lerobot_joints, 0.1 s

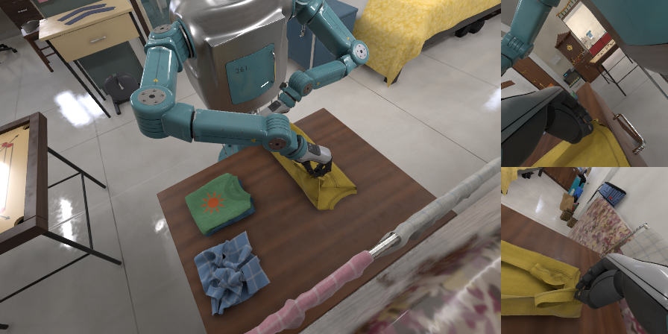R joints 104 30 -104 89 92 -39 -1, 582 -54 840, 0 1 -100, 52 86 1, 0, tips 16 42 123, 22 56 125, 4 53 124. L joints 53 32 -79 127 50 -44 -4, 304 -61 777, 0 -32 -95, -1 95 -32, 0, tips 16 -43 122, 20 -57 124, 4 -55 123. Torso joints 204. Base. Camera 859 -356 1430, -55 21 -81, 51 85 -12
{"right_j1.pos": 103.9, "right_j2.pos": 30.1, "right_j3.pos": -104.3, "right_j4.pos": 88.6, "right_j5.pos": 92.3, "right_j6.pos": -38.9, "right_j7.pos": -1.0, "right_grip.pos": 0, "right_thumb_x.pos": 16.2, "right_thumb_y.pos": 41.7, "right_thumb_z.pos": 123.4, "right_index_x.pos": 21.7, "right_index_y.pos": 55.9, "right_index_z.pos": 125.4, "right_middle_x.pos": 4.4, "right_middle_y.pos": 52.9, "right_middle_z.pos": 124.3, "left_j1.pos": 53.5, "left_j2.pos": 32.2, "left_j3.pos": -78.8, "left_j4.pos": 127.0, "left_j5.pos": 49.8, "left_j6.pos": -44.0, "left_j7.pos": -3.6, "left_grip.pos": 0, "left_thumb_x.pos": 15.8, "left_thumb_y.pos": -42.5, "left_thumb_z.pos": 121.9, "left_index_x.pos": 20.3, "left_index_y.pos": -56.7, "left_index_z.pos": 124.3, "left_middle_x.pos": 3.8, "left_middle_y.pos": -54.7, "left_middle_z.pos": 123.3, "t1.pos": 204.4, "forward.pos": 0.0, "left.pos": 0.0, "turn_left.pos": 0.0}

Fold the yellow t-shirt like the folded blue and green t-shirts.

{"right_j1.pos": 103.5, "right_j2.pos": 26.6, "right_j3.pos": -104.3, "right_j4.pos": 87.2, "right_j5.pos": 90.2, "right_j6.pos": -38.6, "right_j7.pos": 2.2, "right_grip.pos": 0, "right_thumb_x.pos": 16.4, "right_thumb_y.pos": 53.6, "right_thumb_z.pos": 119.1, "right_index_x.pos": 19.9, "right_index_y.pos": 45.9, "right_index_z.pos": 121.2, "right_middle_x.pos": 4.7, "right_middle_y.pos": 50.8, "right_middle_z.pos": 123.0, "left_j1.pos": 52.2, "left_j2.pos": 35.6, "left_j3.pos": -79.0, "left_j4.pos": 127.4, "left_j5.pos": 51.5, "left_j6.pos": -38.7, "left_j7.pos": -6.9, "left_grip.pos": 0, "left_thumb_x.pos": 16.2, "left_thumb_y.pos": -50.4, "left_thumb_z.pos": 118.9, "left_index_x.pos": 20.0, "left_index_y.pos": -48.7, "left_index_z.pos": 121.3, "left_middle_x.pos": 4.0, "left_middle_y.pos": -54.1, "left_middle_z.pos": 123.3, "t1.pos": 204.4, "forward.pos": 0.1, "left.pos": 0.0, "turn_left.pos": 0.0}
